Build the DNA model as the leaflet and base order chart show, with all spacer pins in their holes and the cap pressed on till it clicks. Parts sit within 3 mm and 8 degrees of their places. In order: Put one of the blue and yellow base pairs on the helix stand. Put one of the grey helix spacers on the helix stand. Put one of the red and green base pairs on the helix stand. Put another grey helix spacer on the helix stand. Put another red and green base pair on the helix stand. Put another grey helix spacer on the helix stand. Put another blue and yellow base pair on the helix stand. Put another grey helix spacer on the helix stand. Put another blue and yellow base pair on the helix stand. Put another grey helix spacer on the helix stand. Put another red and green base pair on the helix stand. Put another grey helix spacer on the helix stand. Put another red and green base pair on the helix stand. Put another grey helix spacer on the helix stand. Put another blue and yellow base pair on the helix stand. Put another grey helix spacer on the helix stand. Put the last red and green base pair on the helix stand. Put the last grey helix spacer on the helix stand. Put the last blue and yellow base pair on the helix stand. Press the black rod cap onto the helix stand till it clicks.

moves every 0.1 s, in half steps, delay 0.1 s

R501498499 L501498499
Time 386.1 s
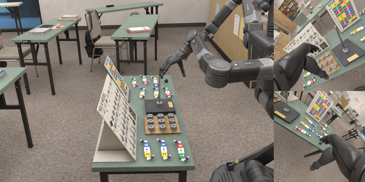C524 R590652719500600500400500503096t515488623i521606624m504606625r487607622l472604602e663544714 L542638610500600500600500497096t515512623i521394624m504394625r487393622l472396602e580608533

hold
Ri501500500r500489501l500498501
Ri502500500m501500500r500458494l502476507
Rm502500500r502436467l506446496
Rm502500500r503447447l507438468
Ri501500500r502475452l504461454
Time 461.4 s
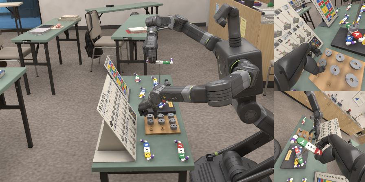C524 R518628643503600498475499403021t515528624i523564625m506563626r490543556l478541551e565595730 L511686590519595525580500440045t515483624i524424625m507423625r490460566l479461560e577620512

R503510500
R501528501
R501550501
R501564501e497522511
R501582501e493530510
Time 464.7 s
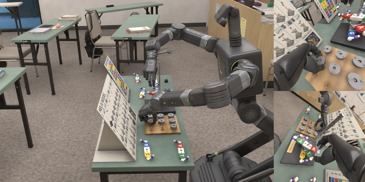C524 R517665654503600500475500403039t515520625i524573625m506573626r490541564l478540557e566611740 L511695590518595525580500441031t515478625i524432626m507431626r490460566l479461560e575623513

R502508571500506500500l501500502 Lt501487497i499505499m499506498r500499498l500499498
R505508548500518500500r500500502 Lt502479495i499508498m499509497r500500497l501500497
R505506528500530500500 L503494500t502477493i499510497m499510496
R504506521501538501500l500500501 L503474500t502478494i499512497m500511496r500500497l501500497
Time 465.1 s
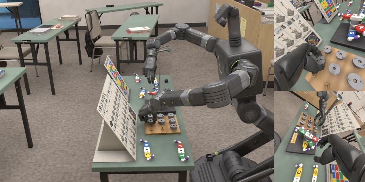C524 R518667665503600499464500407039t515520625i524573625m506573626r490541566l479540559e573612748 L511695590518595525580500441028t515475624i524433626m506433625r490460563l479461557e575623513

R505508523501540501500l500499501 L503450503r500500497
R508510528501540501500 L506422511l501500497
R510514535500538500500e528488520 L508406523r500500497l500500498
R511518540500540500500 L510404535500508500500
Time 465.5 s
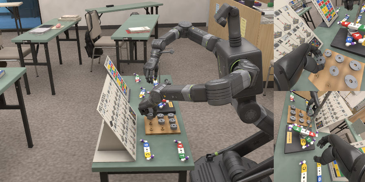C524 R519669671502600499439500421039t515520625i524573625m506573626r490541566l479539560e579609752 L512681592518595525581500441027t515475624i524433626m506433625r490460560l479461554e577617512

R511520543501540501500 L514410545500516500500r500499497l500499498
R510522544501540501500 L515414550500518500500
R510520544501540501500 L515408555500516500500e480458525
R511520545500540500500e525510517 L517404557500514500500r500499498l500499499e481454532
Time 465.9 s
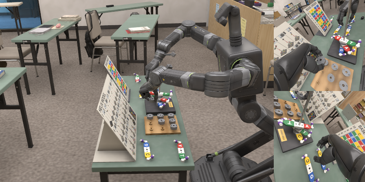C524 R521674680501600499419500442039t515520625i524573625m506573626r490541566l479539560e586610757 L515662602521595523573500432027t515475624i524433626m506433625r490459558l479460552e574610516

R512520544500540500500 L518404558500514500500e479456535
R510514541501540501500 L518404555500516500500e479462535
R511516537503540500500 L518406555500516500500i498512496r500498499l500499499e476464541
R508512528501540499500 L517404557500514500500e477460545
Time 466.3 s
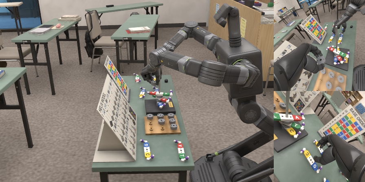C524 R522678688500600499406500465039t515520625i524573625m506573626r490541566l479539560e590612760 L518645613522595520567500425027t515475624i524433626m506433625r490459556l478459552e571603522

R507512521500540500500 L517406557501514499500e481456547
R504508518501540501500 L518406558501518499500
R506506517503540500500 L519412560500518500500
R504508516503534500500 L524430567500512500500
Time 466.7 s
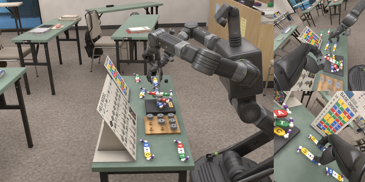C524 R524681693500600499400500497039t515520625i524573625m506573626r490541566l479539560e590613760 L522623626525595517556500417027t515475624i524433625m506433625r490457556l478458551e566593534

R506510517500526500500 L525454571
R510522530500516500500 L521482564e491474542
R512536544 L517506551
R511538537 L511522528
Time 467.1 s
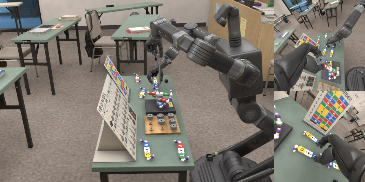C524 R525685698500600499400500510039t515520625i524573625m506573626r490541566l479539560e590615760 L525618638526595516554500416027t515475624i524433625m506433625r490457556l478458551e564588542

R506530520 L506526509
R503516506 L500516497
L501504496
R501498499
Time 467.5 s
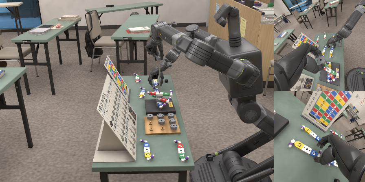C524 R526690702500600500400500510039t515520625i524573625m506573626r490541566l479539560e594619763 L526622641526595517555500416027t515475624i524433625m506433625r490457556l478458551e562589544

L504498499
hold
hold
hold
R501496496 L501498493
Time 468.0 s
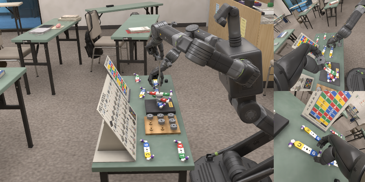C524 R526690702500600499400500509039t515520625i524573625m506573626r490541566l479539560e594619763 L527622641526595516555500416027t515475624i524433625m506433625r490457556l478458551e562589544

R500496494
Lm500509497r499500500
hold
hold
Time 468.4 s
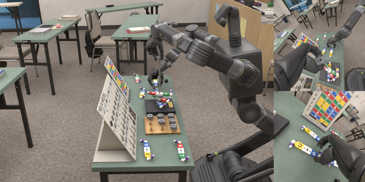C524 R525690702500600500400500509039t515520625i524573625m506573626r490541566l479539560e593619763 L526623641526595517555500416027t515475624i524433625m507433625r490457556l478458551e563589543

L501500499
L501502499
L500504500
L501506499
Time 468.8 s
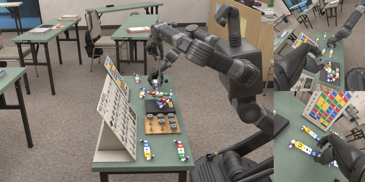C524 R525690702500600499400500509039t515520625i524573625m506573626r490541566l479539560e593619763 L526623641526595517555500416027t514475624i524433625m507433625r490457556l478458551e562589543

L501508499t504478494
L503510497
L503510497
L503508497
